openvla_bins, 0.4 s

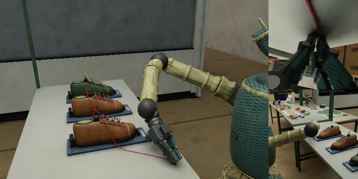R 161 274 909, 45 81 -37, 82 -22 53, 6. Camera 1426, -1 -94 -35

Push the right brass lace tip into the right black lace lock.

125 116 124 132 127 131 0
